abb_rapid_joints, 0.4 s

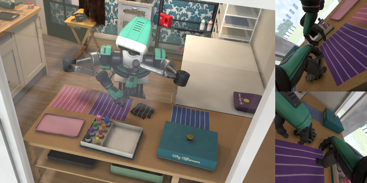R joints 121 53 -86 108 106 -58 -4, 546 -71 885, -3 10 -99, 50 86 7, 35, tips 15 22 124, 23 72 125, 6 71 126, -10 40 66, -21 39 60. L joints 115 30 -75 131 62 -99 78, 448 -12 884, 9 4 -100, -96 28 -7, 34, tips 15 -22 124, 24 -71 125, 6 -72 125, -10 -40 66, -21 -39 59. Torso joints 88. Base. Camera 1917 -11 1993, -81 3 -59, -1 100 7
T_ROB_R: MoveAbsJ [120.7,53.4,-86.4,108.2,106.4,-58.4,-4.4], vmax, fine, tool0;
T_ROB_R: g_MoveTo 34.6;
T_ROB_R: Set_thumb [15.3,21.9,124.2];
T_ROB_R: Set_index [23.4,71.6,125.3];
T_ROB_R: Set_middle [6.2,71.4,125.5];
T_ROB_R: Set_ring [-10.2,39.8,66.2];
T_ROB_R: Set_little [-21.2,38.9,59.6];
T_ROB_L: MoveAbsJ [114.7,29.9,-74.9,130.9,61.9,-98.6,78.1], vmax, fine, tool0;
T_ROB_L: g_MoveTo 34.0;
T_ROB_L: Set_thumb [15.1,-22.3,124.2];
T_ROB_L: Set_index [24.1,-71.1,125.1];
T_ROB_L: Set_middle [6.3,-71.6,125.5];
T_ROB_L: Set_ring [-9.8,-40.4,66.0];
T_ROB_L: Set_little [-21.1,-39.1,59.4];
Set_torso [87.5];
Set_base [0.0,0.0,0.0];

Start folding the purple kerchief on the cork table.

T_ROB_R: MoveAbsJ [120.7,53.3,-86.5,108.2,106.3,-58.3,-4.3], vmax, fine, tool0;
T_ROB_R: g_MoveTo 34.7;
T_ROB_R: Set_thumb [15.3,22.0,124.5];
T_ROB_R: Set_index [23.6,71.6,125.0];
T_ROB_R: Set_middle [6.1,71.2,125.6];
T_ROB_R: Set_ring [-10.3,40.3,65.8];
T_ROB_R: Set_little [-20.9,38.9,59.6];
T_ROB_L: MoveAbsJ [114.6,30.1,-74.9,131.0,61.9,-98.6,78.1], vmax, fine, tool0;
T_ROB_L: g_MoveTo 34.5;
T_ROB_L: Set_thumb [15.0,-22.0,124.1];
T_ROB_L: Set_index [23.6,-71.4,125.0];
T_ROB_L: Set_middle [6.3,-71.7,125.0];
T_ROB_L: Set_ring [-9.8,-40.5,65.6];
T_ROB_L: Set_little [-21.7,-38.8,59.5];
Set_base [-9.1,2.1,-11.5];
